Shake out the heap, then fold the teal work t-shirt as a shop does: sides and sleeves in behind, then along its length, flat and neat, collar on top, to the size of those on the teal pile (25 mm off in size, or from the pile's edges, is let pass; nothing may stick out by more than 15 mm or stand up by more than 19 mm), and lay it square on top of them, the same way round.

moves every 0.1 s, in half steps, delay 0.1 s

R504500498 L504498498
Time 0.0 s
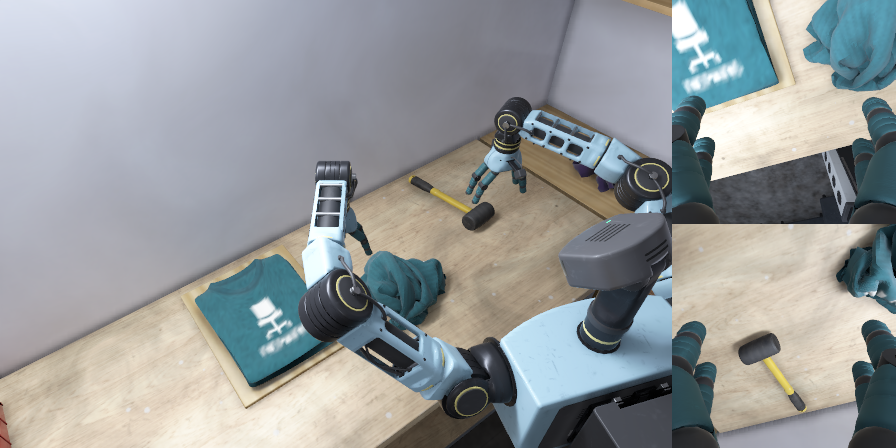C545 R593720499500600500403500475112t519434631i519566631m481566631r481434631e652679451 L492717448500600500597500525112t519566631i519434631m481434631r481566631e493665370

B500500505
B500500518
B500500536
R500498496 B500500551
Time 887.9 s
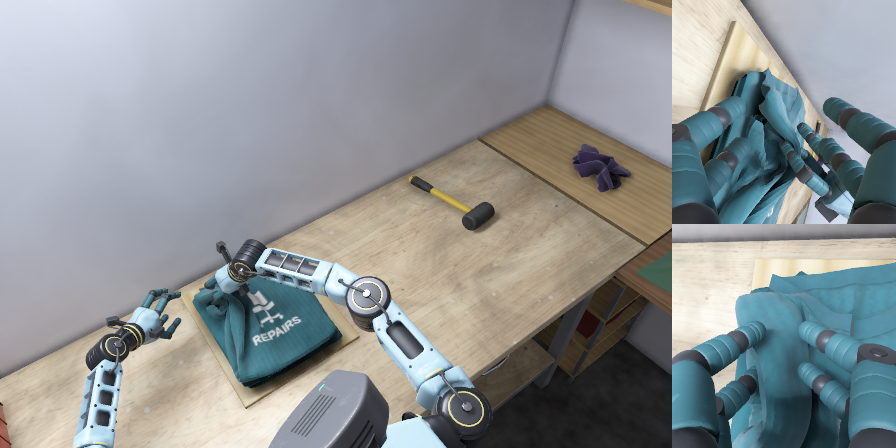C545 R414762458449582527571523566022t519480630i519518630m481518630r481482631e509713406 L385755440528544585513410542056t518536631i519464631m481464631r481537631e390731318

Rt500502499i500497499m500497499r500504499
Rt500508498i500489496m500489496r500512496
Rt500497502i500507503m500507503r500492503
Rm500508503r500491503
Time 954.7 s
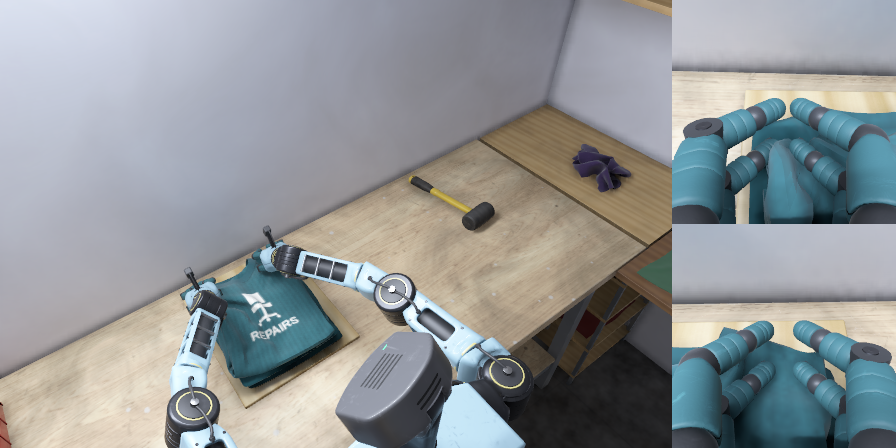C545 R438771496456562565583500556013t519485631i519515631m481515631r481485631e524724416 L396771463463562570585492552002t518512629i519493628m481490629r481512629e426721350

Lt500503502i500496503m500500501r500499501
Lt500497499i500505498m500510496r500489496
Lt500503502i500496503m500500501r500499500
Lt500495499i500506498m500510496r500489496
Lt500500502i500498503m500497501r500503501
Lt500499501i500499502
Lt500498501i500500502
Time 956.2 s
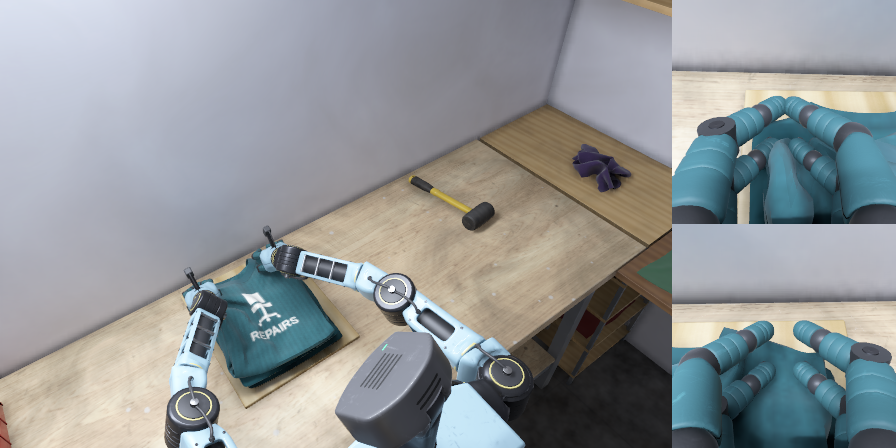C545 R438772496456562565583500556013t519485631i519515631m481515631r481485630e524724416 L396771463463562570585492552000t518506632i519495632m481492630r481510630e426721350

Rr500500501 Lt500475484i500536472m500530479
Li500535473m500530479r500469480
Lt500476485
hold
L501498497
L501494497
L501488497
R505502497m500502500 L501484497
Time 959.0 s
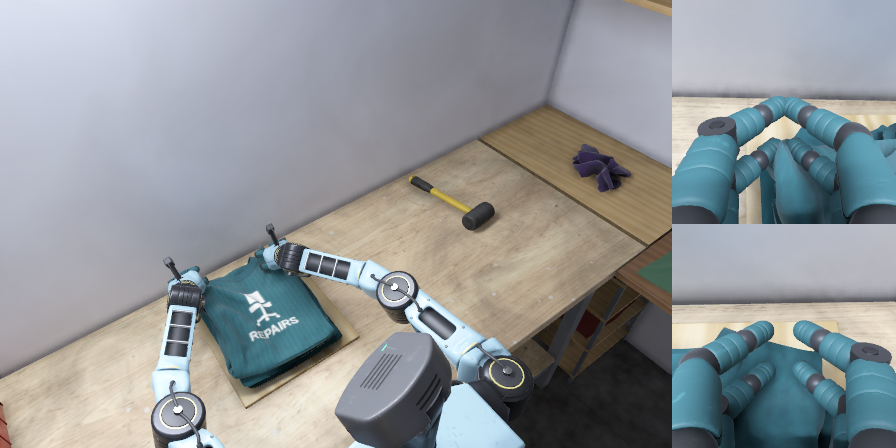C545 R440771497456562565583500556013t519485631i519515631m481514631r481485631e526724418 L391758464473559576586480546000t518505631i519496632m481493630r481509630e422718347

hold
Rm500505501
hold
L506498499
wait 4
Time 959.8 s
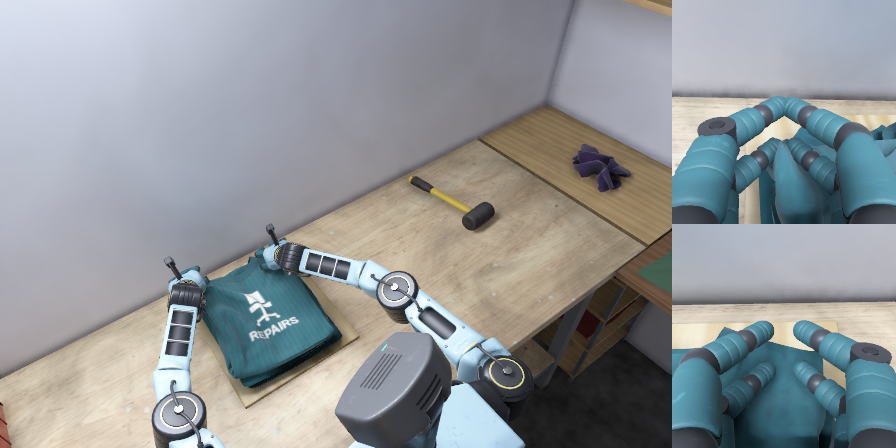C545 R440771497456562565583500556013t519485631i519515631m481515631r481485631e526724418 L391758464473559576586480546000t518505631i519496632m481493630r481509630e422718347

hold
L505494496
L507490497502500499500
L509486496
L510486493501502497500
L509488491499502498500
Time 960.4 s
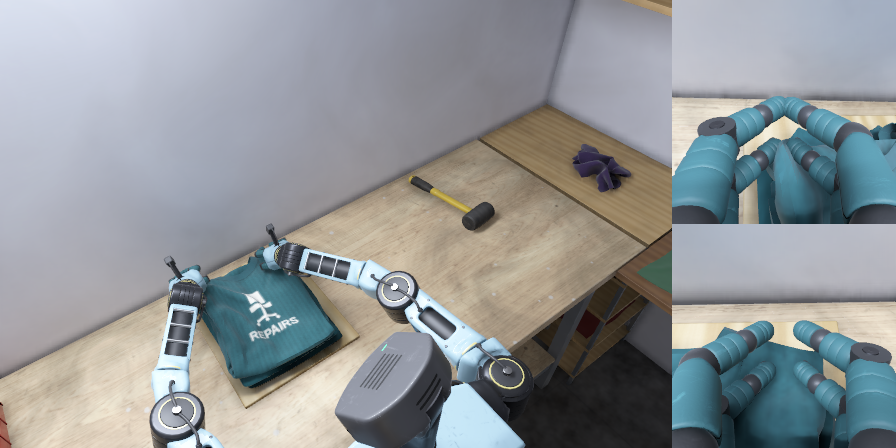C545 R440771497456562565583500556013t519485631i519515631m481515631r481485631e526724418 L392757464473558577586479546000t518505631i519496632m481493630r481509630e421717347

Rr500501500 L510494489497500499500
L513500485496500500500
L514506483494500501500
L513510481493500499500
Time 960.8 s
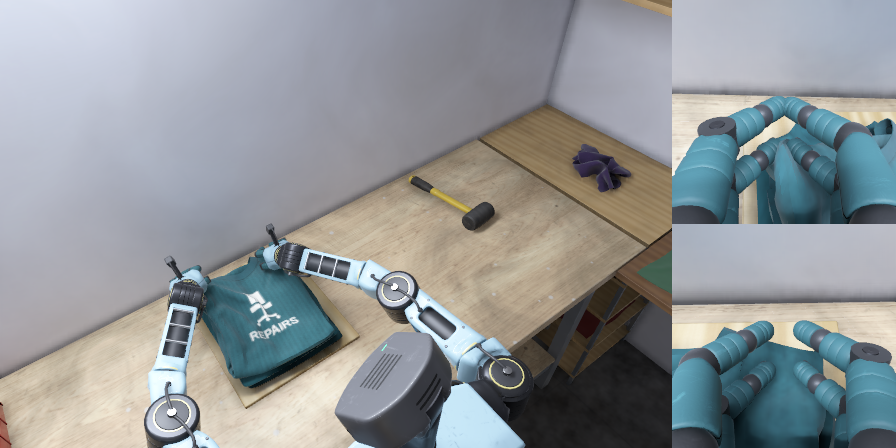C545 R440771497456562565583500556013t519485631i519515631m481515631r481485631e526724418 L393756462474560576586479546000t518505631i519496632m481493630r481509630e420716345

L512514479493498499500
L514514478493498499500
L514514478494498501500
Rm500503501 L513514481494500501500
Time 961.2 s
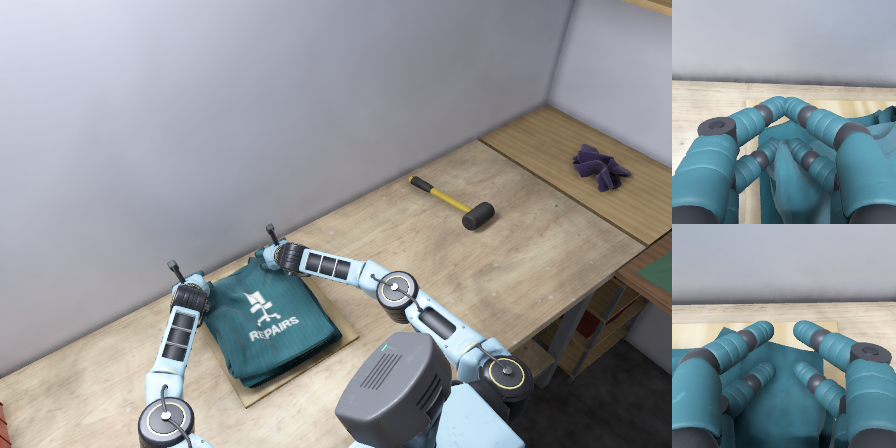C545 R440771497456562565583500556013t519485631i519515631m481515631r481485631e526724418 L395758459473563573586481547000t518505631i519496632m481493630r481509630e418715343

Rm500503500 L514514483493500499500
L514512483493500499500e499490498
L514512483493500499500e498494496
L514512483494500501500e498492496
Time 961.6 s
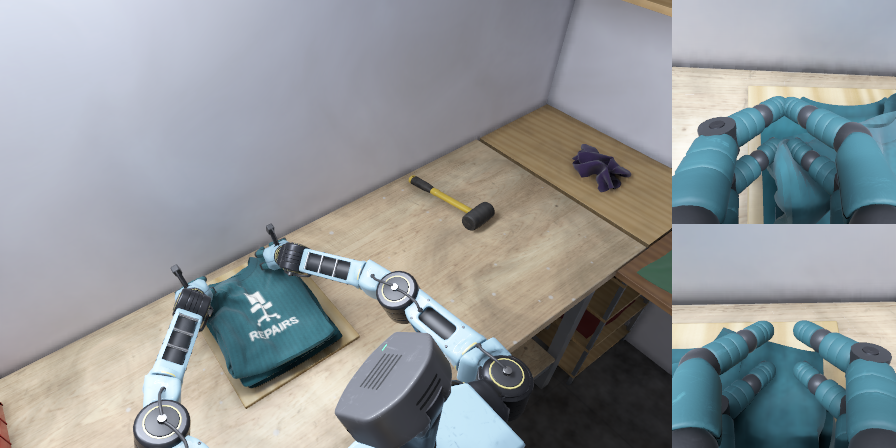C545 R440772497456562565583500556013t519485631i519515631m481515631r481485631e526724418 L397761456473565571586483548000t518505631i519496632m481493630r481509630e416714341

Rm500503501 L514514483493500499500
L515514484493498499500
L515514484493498499500
L513514485494500501500
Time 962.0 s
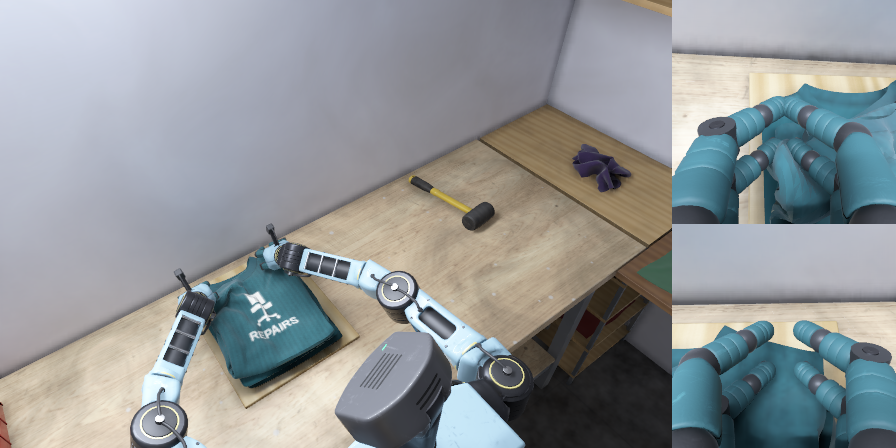C545 R440771497456562565583500556013t519485631i519515631m481516631r481485631e526724417 L398763454473568568586484549000t518505631i519496632m481493630r481509630e416712340

Rm500502501 L513514485
L512516488
L510514489
L509512491
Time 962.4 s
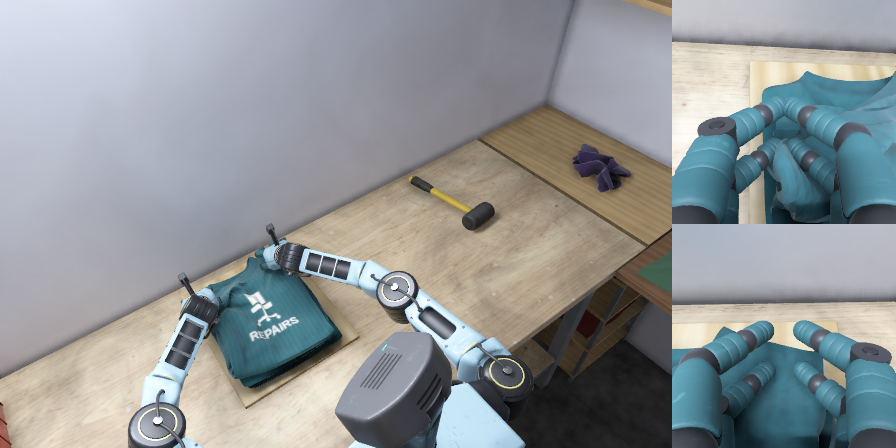C545 R440771497456562565583500556013t519485631i519515631m481516631r481485631e526724417 L400766451473569567586485550000t518505631i519496632m481493630r481509630e415712339

L507508492
L506506495
Rm500502502
hold
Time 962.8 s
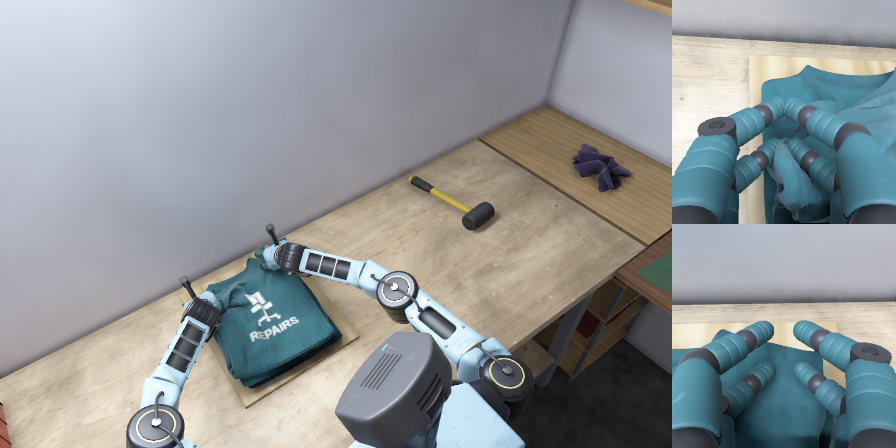C545 R440771497456562565583500556013t519485631i519515631m481515631r481485631e526724417 L401767451473569567586485550000t518505631i519496632m481493630r481509630e414713338

Rr500501499
Rm500502501
Rr500501499
R505504497
Rr500501500
Rm500503500
L500498500
L496496502
L494494505
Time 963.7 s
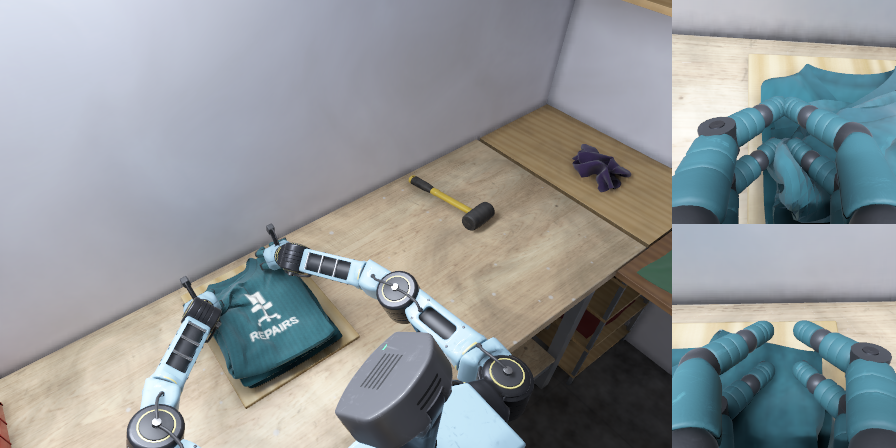C545 R440772497456562565583500556013t519485631i519515631m481515631r481485631e526724418 L401767451473569567586485550000t518505631i519496632m481493630r481509630e414713339

L490492507500498500500
L489490509
L487492510
L487494510
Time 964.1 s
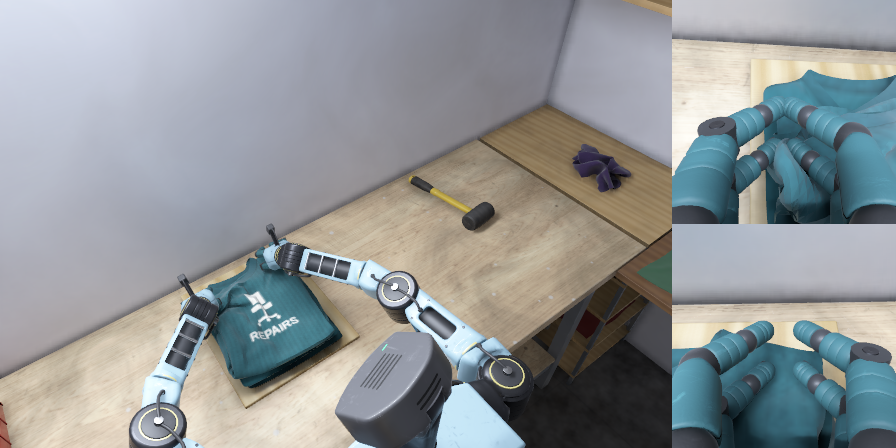C545 R440772497456562565583500556013t519485631i519515631m481515631r481485631e526724418 L399766452473570567585485550000t518505631i519496632m481493630r481509630e415713340

L488496512503500501500
Rr500502500 L488498512505502502500
L487498510507502501500
L487500510507502501500
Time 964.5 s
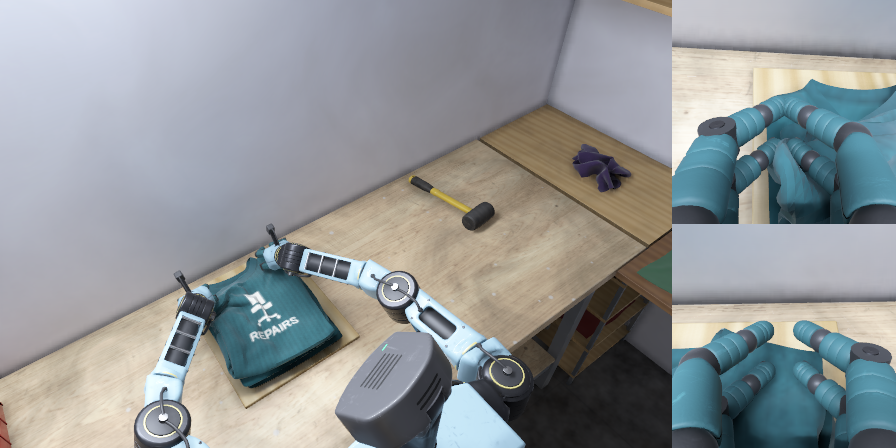C545 R440772497456562565583500556013t519485631i519515631m481515631r481485631e526724418 L397766454473569567585485550000t518505631i519496632m481493630r481509630e417714341

L487500510507500501500
Rr500501500 L488500512507500501500
L490500511509500500500
Rm500502501 L490498511508502498500
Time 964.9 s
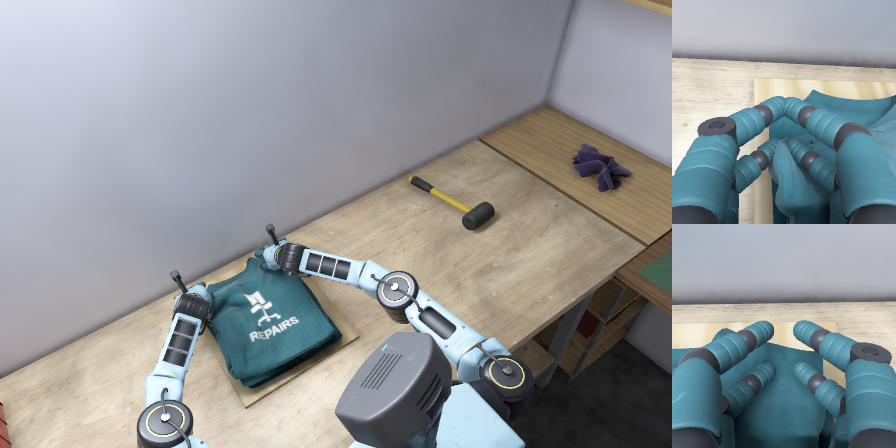C545 R440772497456562565583500556013t519485631i519515631m481515631r481485631e526724418 L394766456473566570586483549000t518505631i519496632m481493630r481509630e417716342

L490500511508502498500
L490500511507502501500
L491502513507502501500
L491500513508502498500
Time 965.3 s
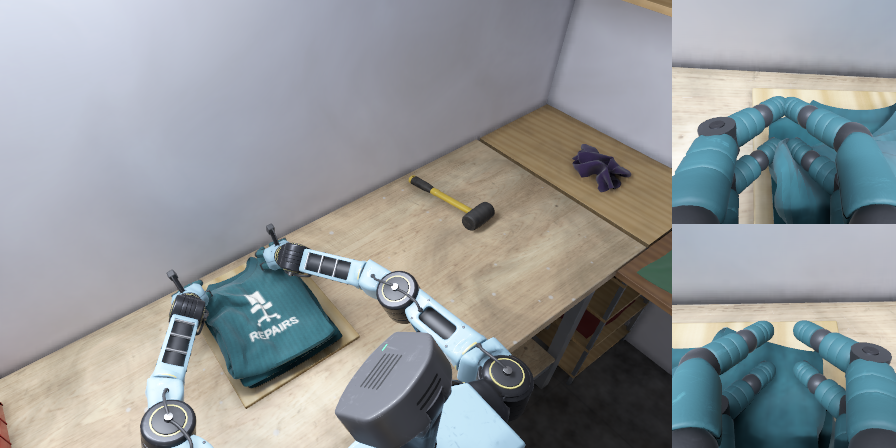C545 R440772497456562565583500556013t519485631i519515631m481515631r481485631e526724418 L392766458474563573586480547000t518505631i519496632m481493630r481509630e418718343

L493504514507502497500
L493506514507502497500
L493508514508502498500
L492510512506502499500
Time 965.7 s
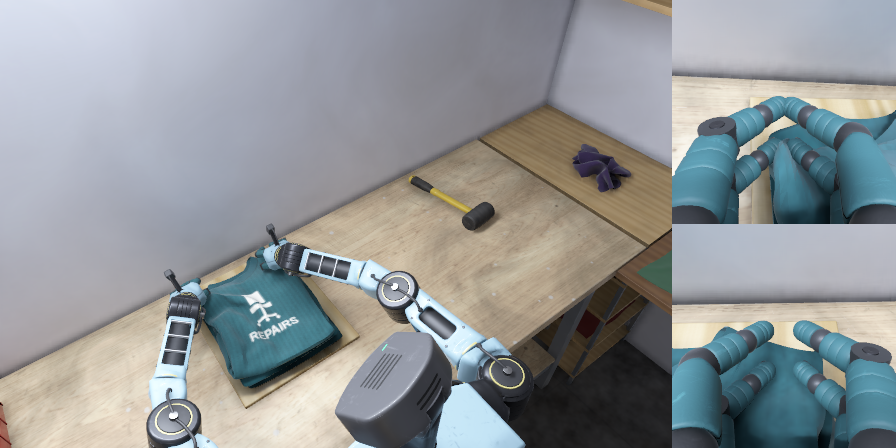C545 R440772497456562565583500556013t519485631i519515631m481515631r481485631e526724418 L390766461476560576586477545000t518505631i519496632m481493630r481509630e420721345

L496508511505502497500
L497508508504502498500
L500506504
L501504502503500501500
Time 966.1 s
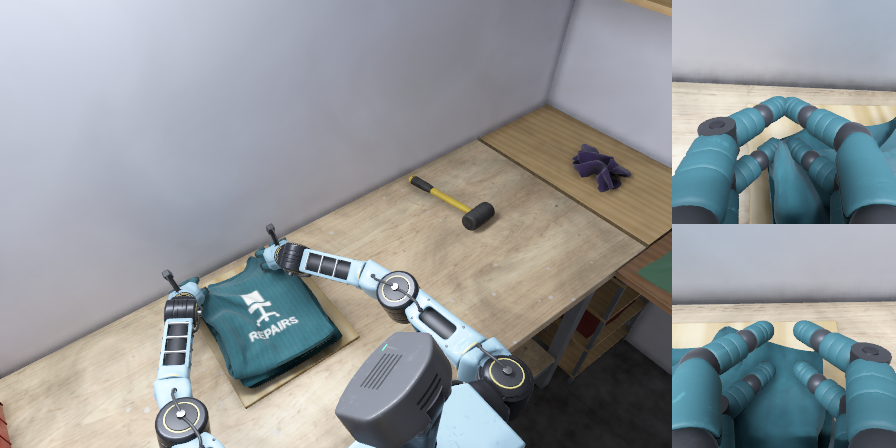C545 R440772497456562565583500556013t519485631i519515631m481515631r481485631e526724418 L389768464478558578587475543000t518505631i519496632m481493630r481509630e422724347

hold
hold
Rr500501500
hold
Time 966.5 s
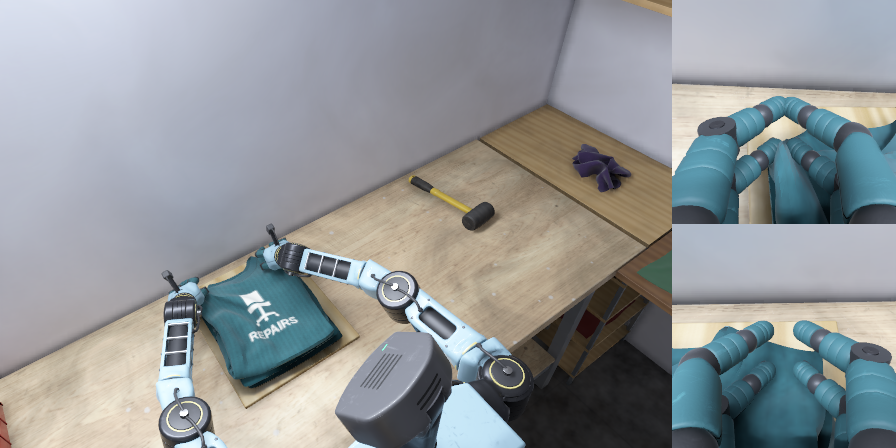C545 R440772497456562565583500556013t519485631i519515631m481515631r481485631e526724418 L389769464478557579587475543000t518505631i519496632m481493630r481509630e423725348

Rr500500501
Rr500500501
R505500497r500499500
R505498497t500499500i500502500m500503501
R505490497
R507482497503500501500t500498500i500502500m500504501r500498500
R506470495t500498500i500502500m500505501r500497500
R507462492m500503500
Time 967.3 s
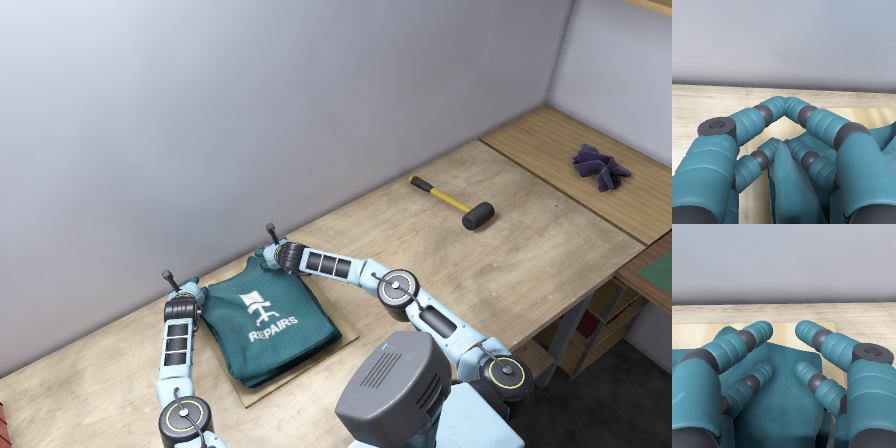C545 R440771497456562565583500556016t519484631i519516631m481517632r481484631e527723418 L389769464478558579587475543000t518505631i519496632m481493630r481509630e423725348

R507460490498500501500t500496500i500503500m500503499r500496500
R507462490t500498500i500502500m500500499r500498500
R506468489494498501500t500494500i500506500m500504499r500494500
R505470487492496502500t500498500i500502500m500501500r500498500
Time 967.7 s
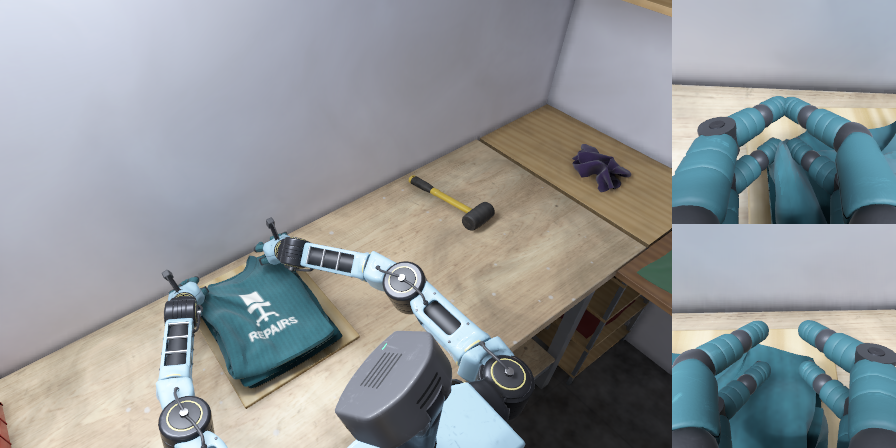C545 R441765497456562566583500555022t519481631i519519631m481520631r481481631e529719420 L389769464478557579587475543000t518505631i519496632m481493630r481509630e423725348

R501472484490496502500t500493500i500508500m500507500r500493500
R500472480488496503500t500498500i500502500m500502500r500498500
R494472477489496505500t500492500i500509500m500509500r500492500
R493472475488494503500t500499500i500502500m500502500r500498500
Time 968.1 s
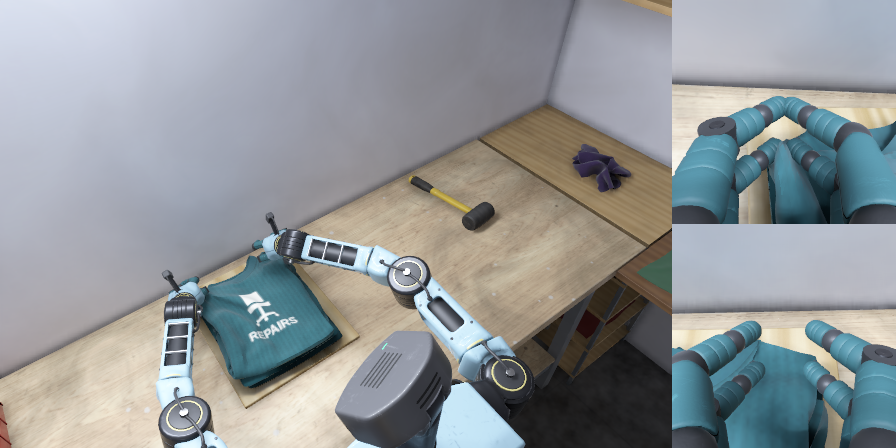C545 R441760495454564561582504557033t519475631i519524631m481524631r481475631e531716421 L389769464478557579587475543000t518505631i519496632m481493630r481509630e423725348

R489474472488494503500t500491500i500510500m500510500r500491500
R488476470488496503500t500499500i500502500m500502500r500498500
R484478465488496503500t500490500i500510500m500510500r500490500
R482478462489496505500t500498500i500502500m500502500r500498500
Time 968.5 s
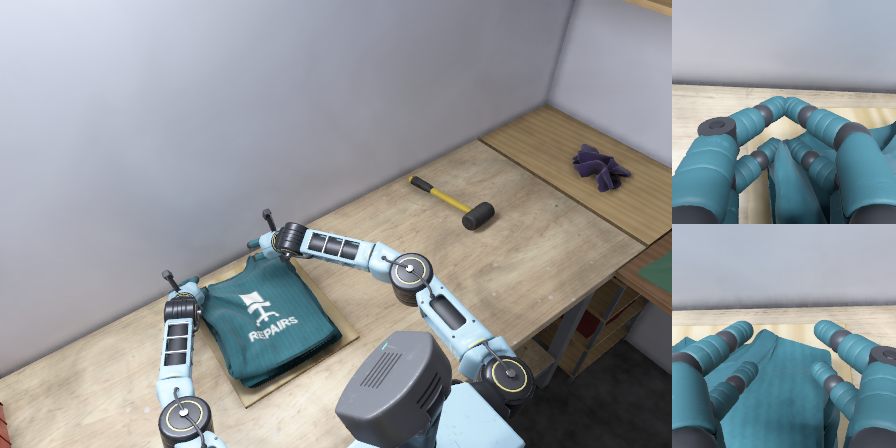C545 R438756491451567556580510559046t519469631i519531631m481531631r481469632e532714421 L389769464478557579587475543000t518505631i519496632m481493630r481509630e423725348

R480480461491496504500t500490500i500510500m500510500r500489500
R478482457490496502500t500498500i500502500m500502500r500497500
R476484456490496502500t500490500i500511500m500511500r500489500
R474486453488494503500t500498500i500503500m500503500r500497500
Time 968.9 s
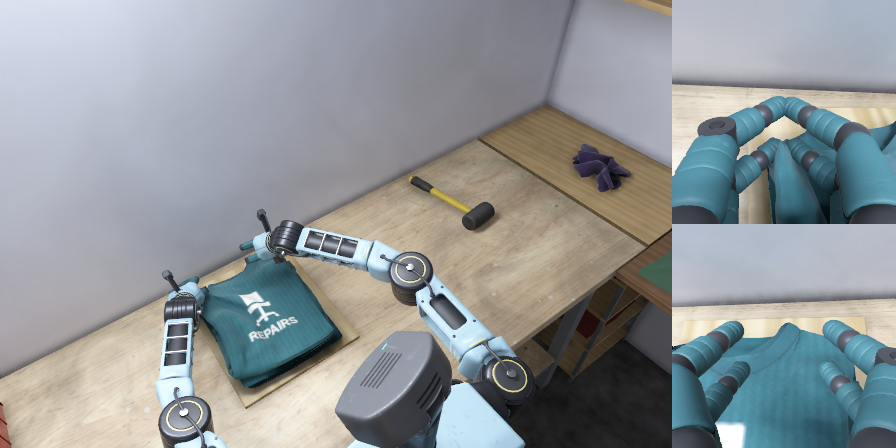C545 R435753485449569551579515560060t519462632i519538632m481537631r481462632e531712421 L389769464478557579587475543000t518505631i519496632m481493630r481509630e423725348

R476490456488496503500t500491499i500510499m500510499r500491499
R479492459491496504500t500497499i500504499m500504499r500496499
R485496467t500494500i500506500m500506500r500494500
R489496476496498502500i500504500m500504500r500496500
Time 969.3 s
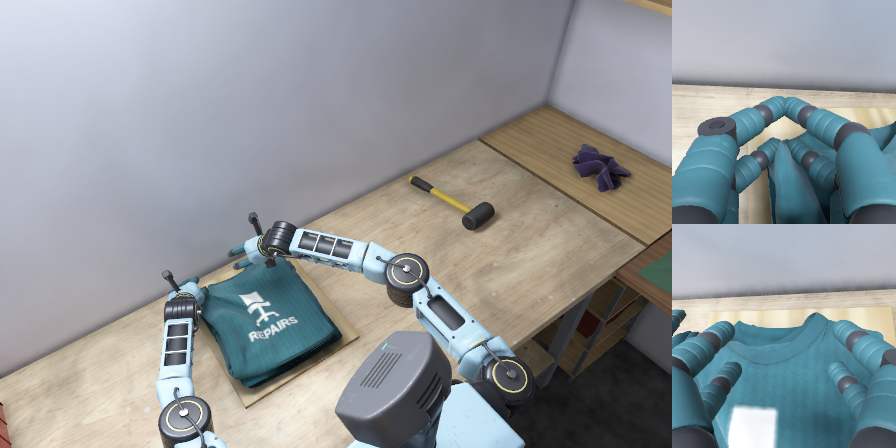C545 R430751478446571545577520561074t519455631i519545631m481545631r481455631e529712419 L389769464478557579587475543000t518505631i519496632m481493630r481509630e423725348

R495498485t500497500
hold
hold
hold
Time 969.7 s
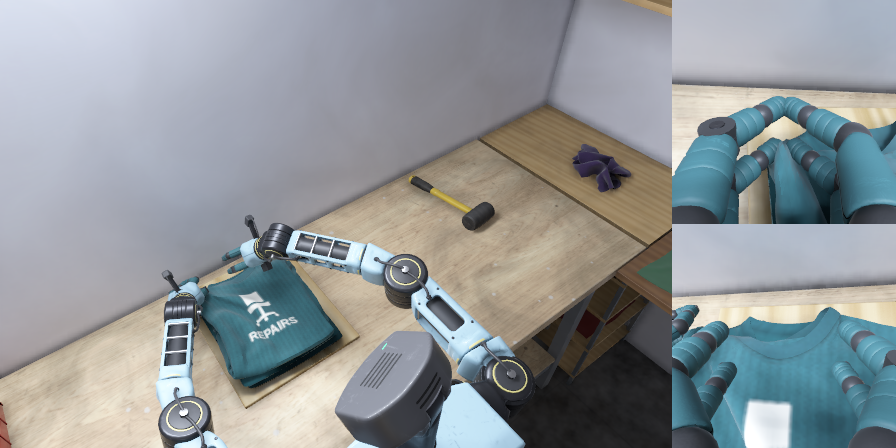C545 R428751475445572543576521561081t519451631i519548631m481548631r481452631e528712418 L389769464478557579587475543000t518505631i519496632m481493630r481509630e423725348

hold
hold
hold
R502498499
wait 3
L505494496
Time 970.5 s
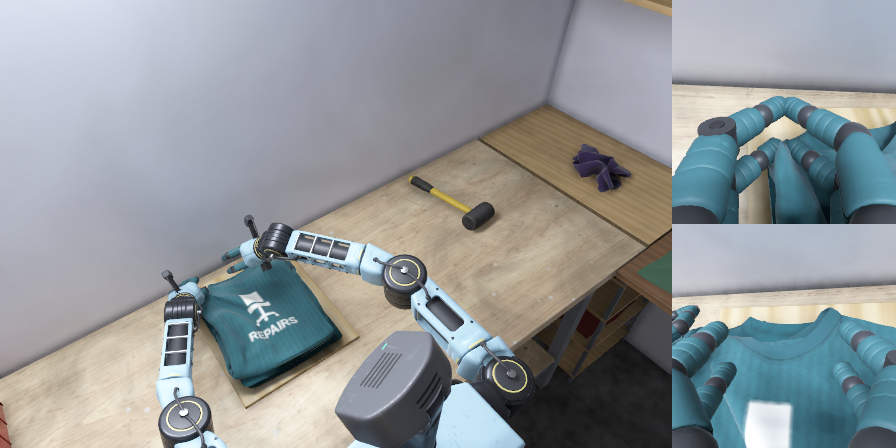C545 R428751475445572543576521561081t519451631i519548631m481548631r481452631e527712418 L389769464478557579587475543000t518505631i519496632m481493630r481509630e423725348

L507490497
L510480498498500501500
L512474497
L514468498497498503500
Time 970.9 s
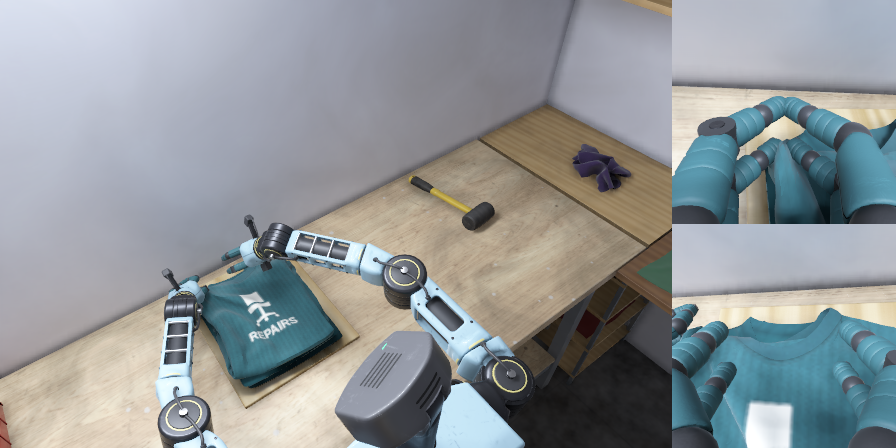C545 R428751475445572543576521561081t519451631i519548631m481548631r481452631e527712418 L389767465478558579587475543000t518505631i519496632m481493630r481509630e423724348

L514464498
L514462498498498505500
L514462496497498503500
L514464496497498503500
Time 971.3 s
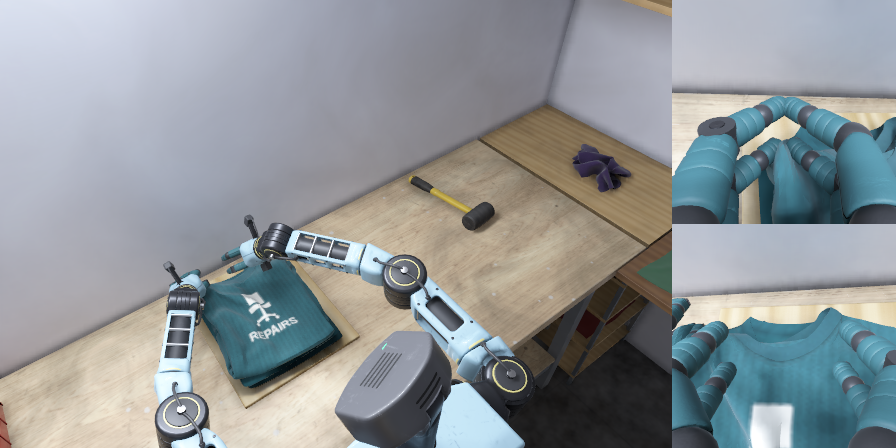C545 R428751475445572543576521561081t519451631i519548631m481548631r481452631e527712418 L391761465476558578587477544000t518505631i519496632m481493630r481509630e422721348

L514464498
L517464499
L517464499
L516464497
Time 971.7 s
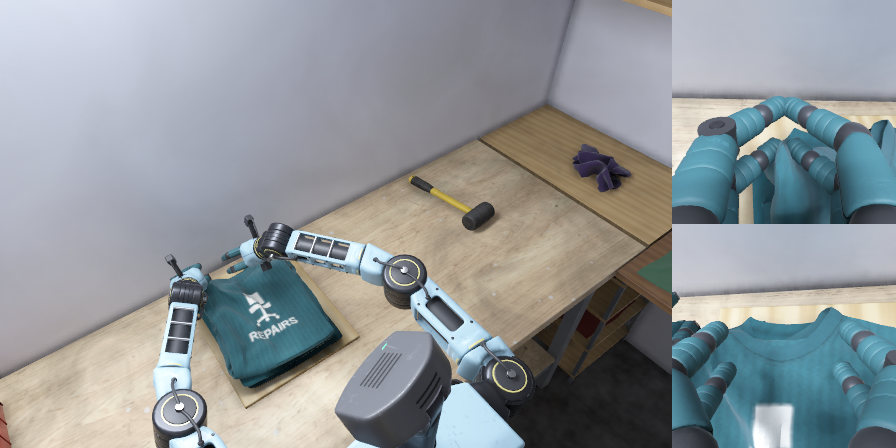C545 R428751475445572543576521561081t519451631i519548631m481548631r481452631e527712418 L393756465474559577587479545000t518505631i519496632m481493630r481509630e422717347

L518464496
L518464496
L516466497
L514474496
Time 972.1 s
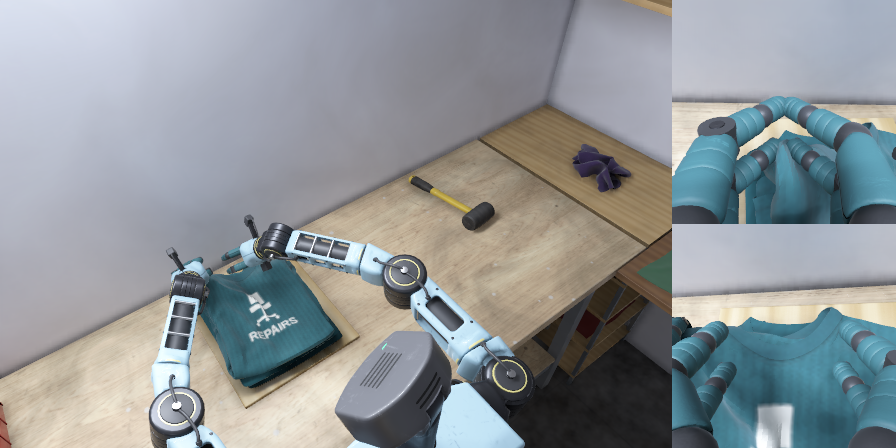C545 R428751475445572543576521561081t519451631i519548631m481548631r481452631e527712418 L395750465474559577587479545000t518505631i519496632m481493630r481509630e422714347

L509480496
hold
hold
hold
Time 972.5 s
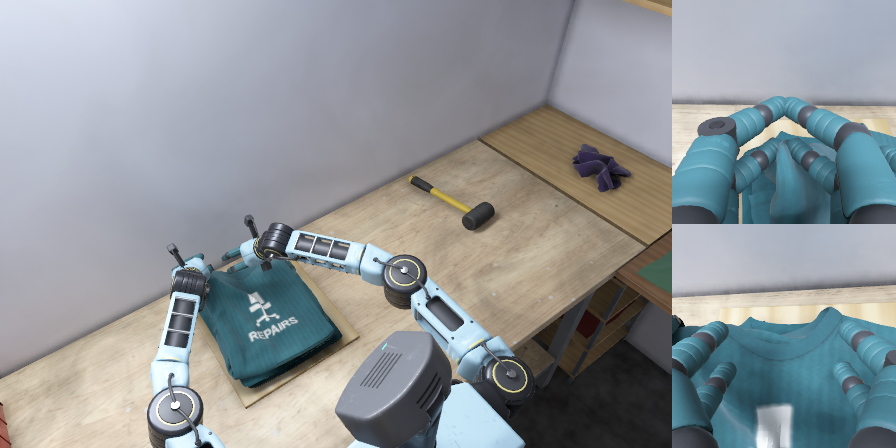C545 R428751475445572543576521561081t519451631i519548631m481548631r481452631e527712418 L396747465474559577587479545000t518505631i519496632m481493630r481509630e422712346

hold
L503502497
L501506497
L498510496
L495514498
L495516498
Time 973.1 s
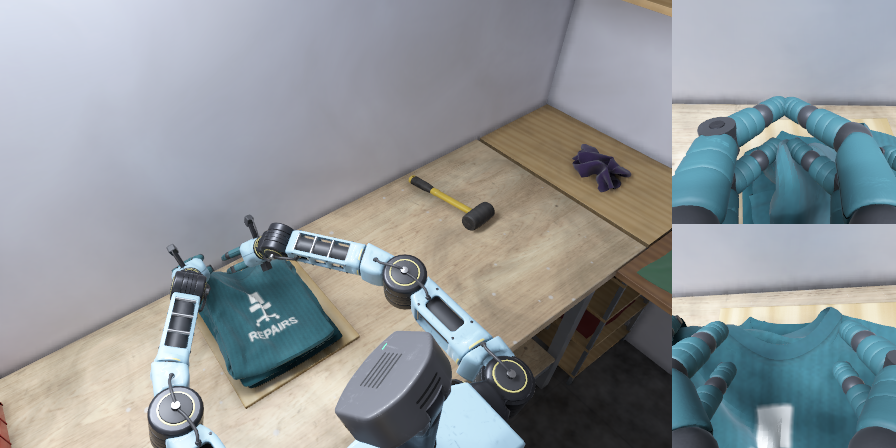C545 R428751475445572543576521561081t519451631i519548631m481548631r481452631e527712418 L396748465474559577587479545000t518505631i519496632m481493630r481509630e422712346

L493520499
L495522498
L494524496
L494524496
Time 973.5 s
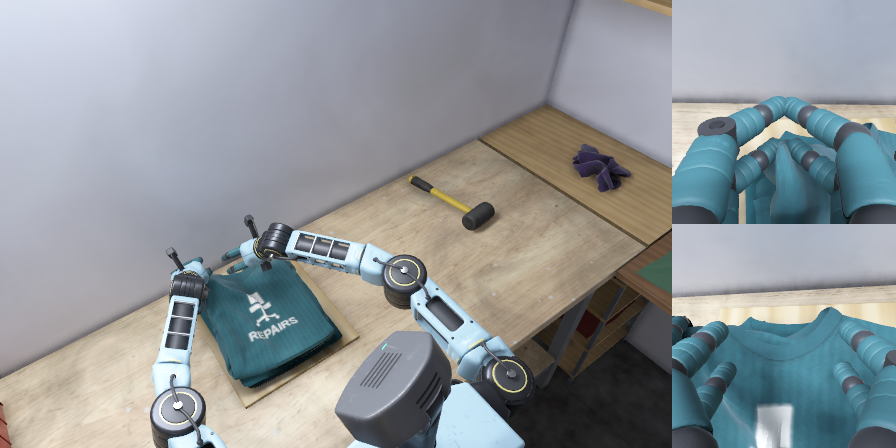C545 R428751475445572543576521561081t519451631i519548631m481548631r481452631e527712418 L394752465474559577587479545000t518505631i519496632m481493630r481509630e422714347

L494524496
L495524498
L494526496
L497526497
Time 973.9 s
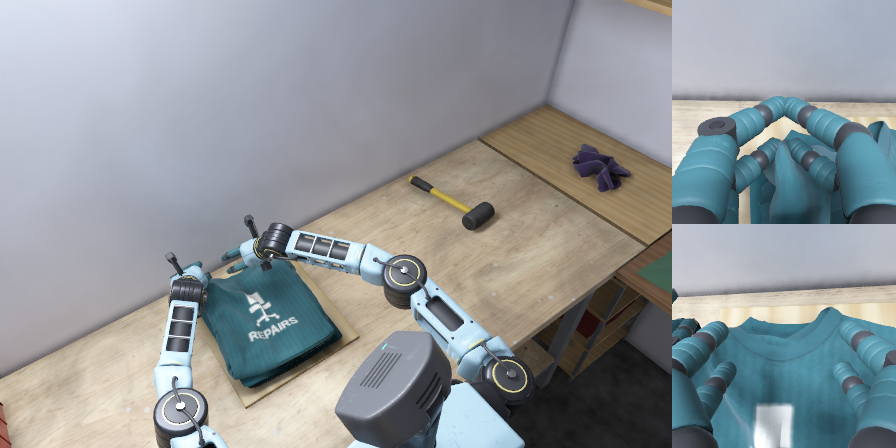C545 R428751475445572543576521561081t519451631i519548631m481548631r481452631e527712418 L393756466474559577587479545000t518505631i519496632m481493630r481509630e423717348

L497526497
L498526496
L500524496498500501500
L503520492
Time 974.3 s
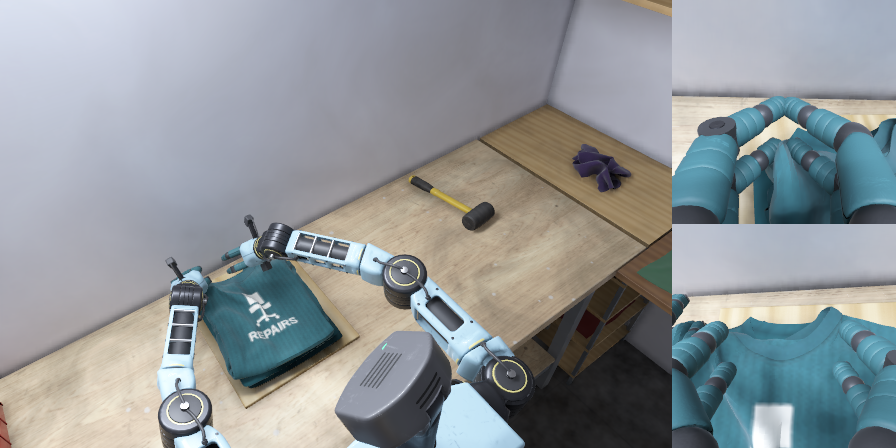C545 R428751475445572543576521561081t519451631i519548631m481548631r481452631e527712418 L392761466475559577587478545000t518505631i519496632m481493630r481509630e424720349

L509516487
L513512481497500499500
L518510476497500499500
L521510473496500500500
